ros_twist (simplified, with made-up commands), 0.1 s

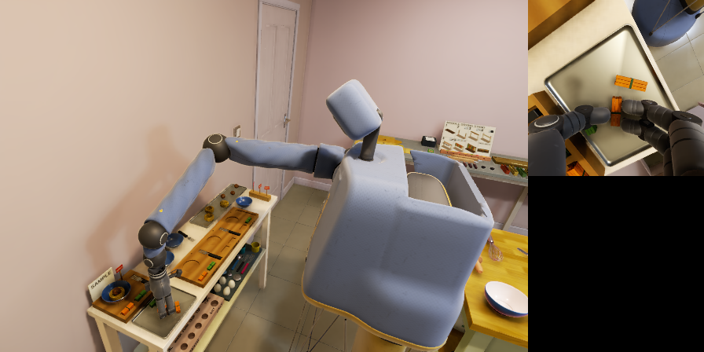R 664 257 19, 0 -1 -100, -80 60 -1, 15, tips 0 -20 159, 15 18 160, -15 18 160. Base. Camera 74 839 994, 30 -84 -46, -93 -36 5

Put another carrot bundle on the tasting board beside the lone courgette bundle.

twist: {linear: {x: 0.000, y: 0.000, z: 0.000}, angular: {x: 0.00, y: 0.00, z: 0.00}}
gripper: {position: 0.009}
thumb: {thumb_x: 0.000, thumb_y: 0.044, thumb_z: 0.001}
index: {index_x: 0.000, index_y: -0.041, index_z: 0.001}
middle: {middle_x: 0.000, middle_y: -0.036, middle_z: 0.000}
cmd_vel: {linear: {x: 0.000, y: 0.000}, angular: {z: 0.00}}
